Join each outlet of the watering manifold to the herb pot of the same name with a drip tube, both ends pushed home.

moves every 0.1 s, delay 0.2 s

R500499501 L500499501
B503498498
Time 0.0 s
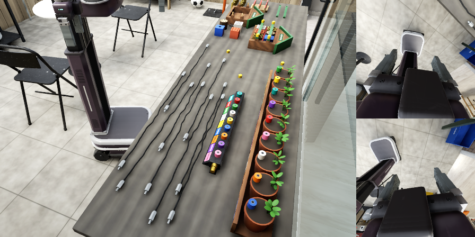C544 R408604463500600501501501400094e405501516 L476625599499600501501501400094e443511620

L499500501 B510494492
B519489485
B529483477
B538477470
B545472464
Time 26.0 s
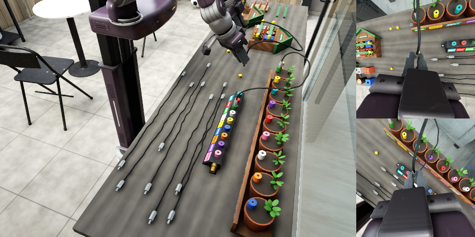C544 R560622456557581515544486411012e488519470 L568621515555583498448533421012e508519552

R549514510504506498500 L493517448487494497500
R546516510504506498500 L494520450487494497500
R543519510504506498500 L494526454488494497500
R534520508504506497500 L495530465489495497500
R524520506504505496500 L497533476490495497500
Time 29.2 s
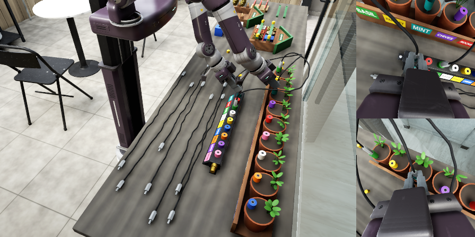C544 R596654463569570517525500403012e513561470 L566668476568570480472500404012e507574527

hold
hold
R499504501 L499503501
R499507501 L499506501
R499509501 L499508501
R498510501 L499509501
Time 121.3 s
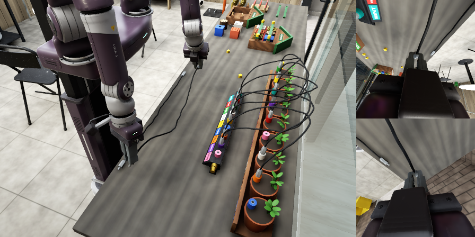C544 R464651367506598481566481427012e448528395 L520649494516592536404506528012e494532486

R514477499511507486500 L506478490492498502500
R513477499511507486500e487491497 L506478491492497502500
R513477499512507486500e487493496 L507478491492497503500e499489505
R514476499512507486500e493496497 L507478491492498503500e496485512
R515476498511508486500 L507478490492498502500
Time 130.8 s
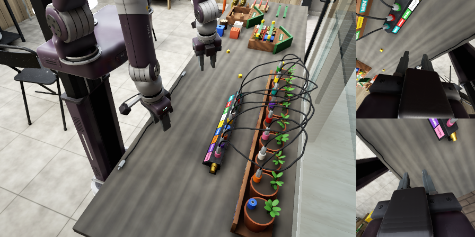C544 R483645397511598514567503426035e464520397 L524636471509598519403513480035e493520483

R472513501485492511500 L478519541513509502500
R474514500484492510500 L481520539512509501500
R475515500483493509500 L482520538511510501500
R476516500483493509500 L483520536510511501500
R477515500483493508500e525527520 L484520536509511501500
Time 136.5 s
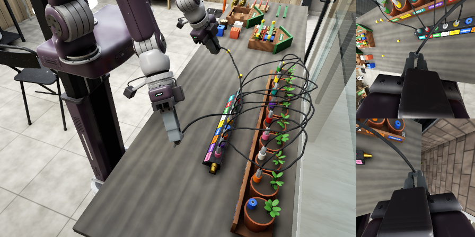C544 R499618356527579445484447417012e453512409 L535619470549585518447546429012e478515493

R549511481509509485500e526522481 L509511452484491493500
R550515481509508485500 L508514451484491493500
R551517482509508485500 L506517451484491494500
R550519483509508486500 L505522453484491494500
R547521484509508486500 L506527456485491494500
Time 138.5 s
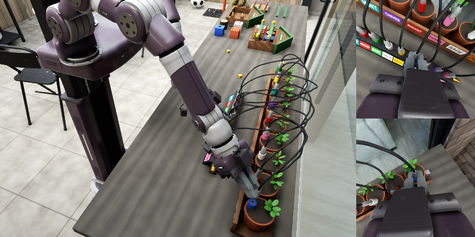C544 R547649338553571453434500425012e477556392 L544663423571570496493500400012e482569465

hold
hold
R499498501500503499500
R500499501500506499500 L500499501
R500499501500509500500
R499499502500510500500
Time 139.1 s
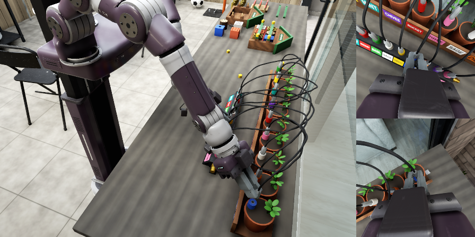C544 R547649338553570453433500426012e478556392 L544663423571570496493500400012e482569465

R499499502500509500500
R499499502500507500500
hold
hold
hold
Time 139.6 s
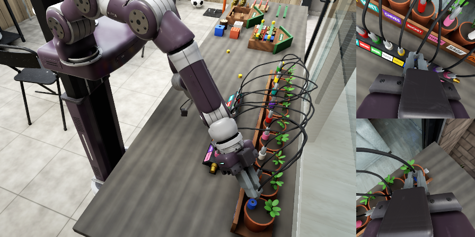C544 R547649338545571445422501437012e483554393 L544663423571570496493500400012e482569465

R498504502 L500504502
R498510503 L501508503
R498511503 L501509503
R499507502 L501507502
R499506502 L500506501
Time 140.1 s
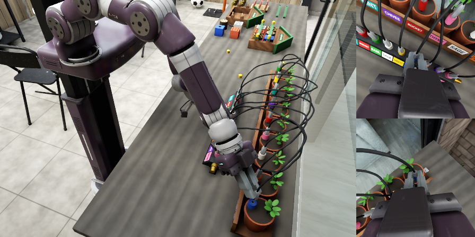C544 R547651338544571445422500438012e483556393 L545665423571570496493501400012e482571465

R499506502 L499505501
L499503502
R499501501 L499502502499500500500
hold
hold
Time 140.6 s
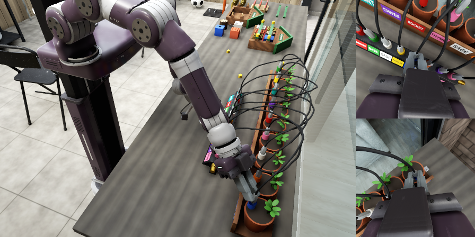C544 R547655338545570445422501438012e483559393 L545668423571570495493500400012e482574464

R499504501 L499503501
R499507501 L499505501
R499510501 L499507501
R499512501 L499508501
R499513501 L499510502
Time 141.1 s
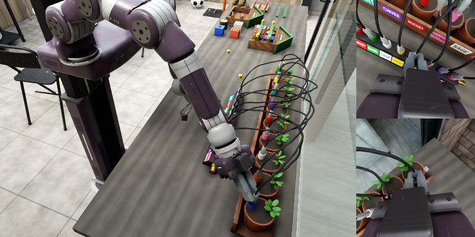C544 R547655338545570444422501438012e483560393 L545669423572569495494500400012e482575464

R499516501 L499511502
R499519501 L499513501
R499521501 L499514501
R499523501 L499513501
R499522502 L499514501
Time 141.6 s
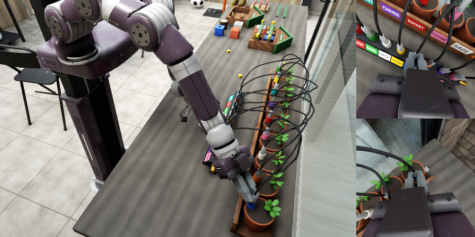C544 R547656339546568443422501438012e484563393 L545670424573568494493499400012e482578464

R498520502 L499513502
R499517502 L499512502
R499512501 L499508501
R499506501 L500504501
R499501501 L500501501
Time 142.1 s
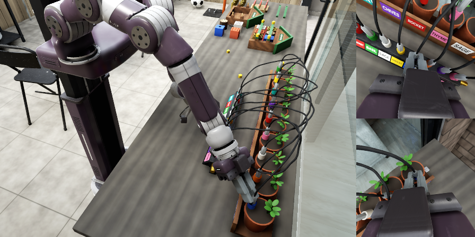C544 R547657339546567442422500438012e484564393 L545670423574567495494499400012e482578464

R499497501 L500498502
hold
hold
hold
hold
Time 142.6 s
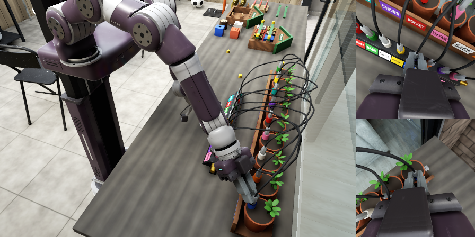C544 R547657338544571445422500438012e483561393 L545670423571570495493500400012e482576465

R499497501499501500512 L500498502500500500512
hold
R498499502500500500500
R499499502
R497494504 L495494501
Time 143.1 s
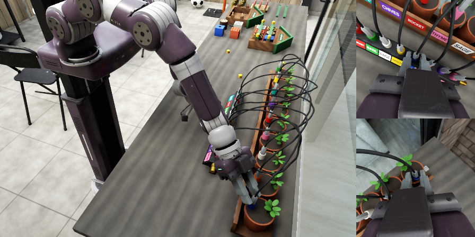C544 R547657338544570444421500438024e484561393 L545670424571570495493500400024e483575465

R493484510 L488484501
R487472517 L482474503
R483462522500500501500 L478468504
R481458525501500501500 L479467504
R480457525 L483471503
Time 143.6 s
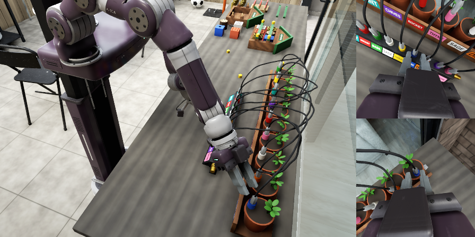C544 R543649343544571445422500438024e481554395 L540662424571570495493500400024e480569466

R479459525502500502500 L487473502
R477461525502500502500 L488474502501499500500
R470468525503500502500 L487473504
R459479524505500503500 L484471507501499500500
R452489523507500505500 L483471509
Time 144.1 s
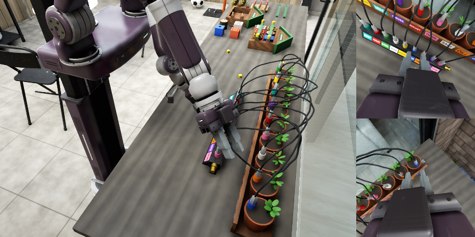C544 R532627355543573447422501438024e471531404 L532648425571570496494500400024e474556469

R450495522507500506500e474476507 L483473508e494488506
R450498522507500506500 L485476507
R450501521507501507500 L485479507
R455503520506501506500 L486483507500500500500
R464502516505500505500 L489487506
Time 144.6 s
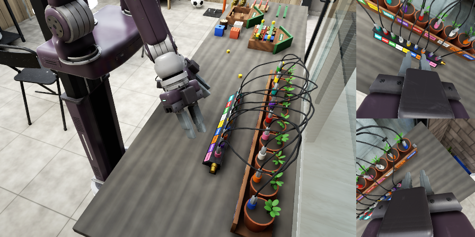C544 R507623366537582456422501437024e456517410 L523634428571570496494501400024e468544475

R476502511503500504500 L492492504499500500500
R489501505 L497496502
R497501502
hold
hold
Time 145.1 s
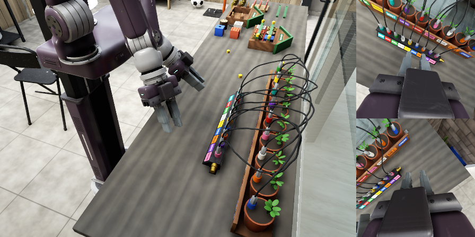C544 R494623371532586460422500438024e448513413 L519629429571570495494500400024e465539478

hold
hold
hold
hold
hold
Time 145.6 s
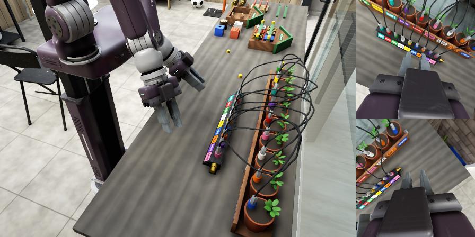C544 R494624371531586460422500438024e448513413 L519629429571570496494500400024e465539478

hold
hold
hold
hold
hold
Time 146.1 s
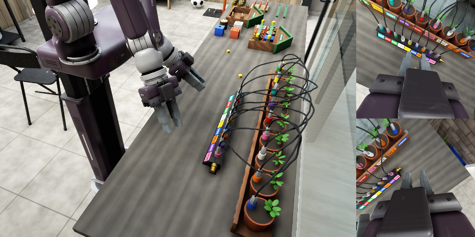C544 R494624371531586460422500438024e448513413 L519629429571570496494500400024e465539478

hold
hold
hold
hold
hold
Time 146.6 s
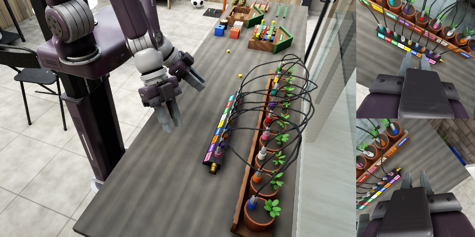C544 R494624371531586460422500438024e448513413 L519629429571570496494500400024e465539478

done
